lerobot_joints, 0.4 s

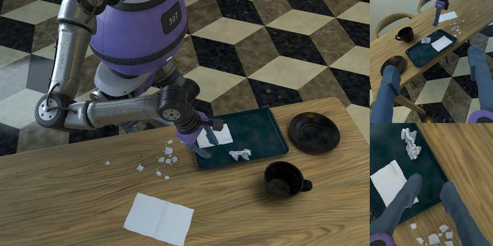R joints 29 57 -25 108 -117 78 31, 522 -349 94, 42 21 -88, 2 -97 -22, 30. L joints 30 33 -7 130 -91 78 -17, 410 118 302, 26 -90 -35, -96 -28 -1, 100. Torso joints 169. Camera 734 -800 892, -32 49 -81, 84 54 0
{"right_j1.pos": 28.9, "right_j2.pos": 56.6, "right_j3.pos": -24.7, "right_j4.pos": 108.0, "right_j5.pos": -117.0, "right_j6.pos": 78.3, "right_j7.pos": 31.4, "right_grip.pos": 30, "left_j1.pos": 29.9, "left_j2.pos": 33.2, "left_j3.pos": -7.3, "left_j4.pos": 130.5, "left_j5.pos": -91.1, "left_j6.pos": 77.5, "left_j7.pos": -16.8, "left_grip.pos": 100, "t1.pos": 168.8}

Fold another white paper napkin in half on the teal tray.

{"right_j1.pos": 26.5, "right_j2.pos": 59.5, "right_j3.pos": -23.4, "right_j4.pos": 109.7, "right_j5.pos": -125.1, "right_j6.pos": 80.6, "right_j7.pos": 47.4, "right_grip.pos": 30, "left_j1.pos": 29.9, "left_j2.pos": 33.2, "left_j3.pos": -7.3, "left_j4.pos": 130.5, "left_j5.pos": -91.2, "left_j6.pos": 77.5, "left_j7.pos": -16.8, "left_grip.pos": 100, "t1.pos": 168.8}
